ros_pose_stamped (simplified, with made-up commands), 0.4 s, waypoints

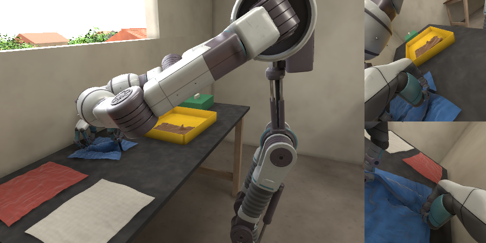R 845 53 19, 0 1 -100, 19 98 1, 3, tips 21 46 150, 30 58 153, 6 80 152. L 662 62 68, 0 -1 -100, 23 97 -1, 0, tips 23 -45 151, 29 -65 153, 7 -58 153. Base. Camera 22 1040 565, 28 -90 -35, -96 -29 -3
right_pose: {position: {x: 0.8445, y: 0.0533, z: 0.0194}, orientation: {x: -0.095, y: -0.995, z: -0.004, w: 0.002}}
right_gripper: {position: 0.0031}
right_thumb: {thumb_x: 0.0208, thumb_y: 0.0456, thumb_z: 0.1502}
right_index: {index_x: 0.0297, index_y: 0.0576, index_z: 0.1532}
right_middle: {middle_x: 0.0060, middle_y: 0.0805, middle_z: 0.1523}
left_pose: {position: {x: 0.6622, y: 0.0621, z: 0.0680}, orientation: {x: 0.118, y: 0.993, z: -0.004, w: 0.002}}
left_gripper: {position: 0.0000}
left_thumb: {thumb_x: 0.0232, thumb_y: -0.0453, thumb_z: 0.1511}
left_index: {index_x: 0.0289, index_y: -0.0645, index_z: 0.1526}
left_middle: {middle_x: 0.0065, middle_y: -0.0578, middle_z: 0.1531}
base: {forward: 0.0000, left: 0.0000, turn_left: 0.000}

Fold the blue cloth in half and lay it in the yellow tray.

right_pose: {position: {x: 0.8439, y: 0.0524, z: 0.0163}, orientation: {x: -0.095, y: -0.995, z: -0.003, w: 0.003}}
right_gripper: {position: 0.0000}
right_thumb: {thumb_x: 0.0235, thumb_y: 0.0608, thumb_z: 0.1461}
right_index: {index_x: 0.0288, index_y: 0.0455, index_z: 0.1481}
right_middle: {middle_x: 0.0061, middle_y: 0.0750, middle_z: 0.1522}
left_pose: {position: {x: 0.6627, y: 0.0617, z: 0.0682}, orientation: {x: 0.118, y: 0.993, z: -0.004, w: 0.002}}
left_thumb: {thumb_x: 0.0234, thumb_y: -0.0601, thumb_z: 0.1460}
left_index: {index_x: 0.0288, index_y: -0.0546, index_z: 0.1483}
left_middle: {middle_x: 0.0068, middle_y: -0.0526, middle_z: 0.1501}
base: {forward: 0.0000, left: -0.0002, turn_left: 0.000}
